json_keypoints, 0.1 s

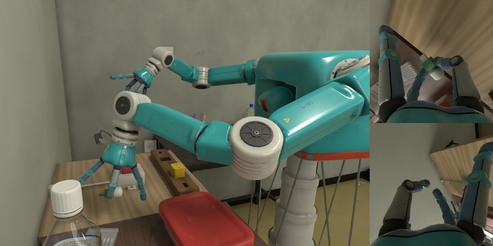R 632 -201 237, 66 29 -69, -51 85 -13, 12, tips 0 -13 123, 92 0 112, 0 13 123, -94 0 111. L 622 239 67, 28 12 -95, 11 -99 -9, 16, tips 0 14 121, 83 0 119, 0 -15 122, -81 0 120. Base. Camera 495 811 383, -9 -96 -25, -100 9 1
{"right": {"points": [551.9, -236.1, 319.4, 639.8, -214.7, 238.9, 623.3, -187.3, 234.7], "thumb": [0.0, -12.9, 123.3], "index": [92.1, 0.0, 112.1], "middle": [0.0, 12.8, 122.9], "ring": [-93.8, 0.0, 110.8]}, "left": {"points": [588.7, 225.1, 181.0, 623.8, 221.4, 65.0, 619.9, 256.6, 68.1], "thumb": [0.0, 13.8, 121.4], "index": [82.7, 0.0, 119.0], "middle": [0.0, -15.2, 121.7], "ring": [-80.7, 0.0, 119.6]}, "base": [0.0, 0.0, 0.000]}

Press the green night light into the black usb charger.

{"right": {"points": [551.9, -236.0, 319.3, 639.8, -214.7, 238.8, 623.2, -187.1, 234.5], "thumb": [0.0, -13.0, 123.3], "index": [96.0, 0.0, 108.2], "middle": [0.0, 12.3, 123.0], "ring": [-96.4, 0.0, 108.2]}, "left": {"points": [577.6, 213.4, 199.7, 618.0, 218.3, 86.3, 620.6, 238.7, 90.0], "thumb": [0.0, -6.4, 108.0], "index": [84.9, 0.0, 117.2], "middle": [0.0, 15.8, 98.8], "ring": [-76.7, 0.0, 121.6]}, "base": [-0.1, 0.0, 0.000]}
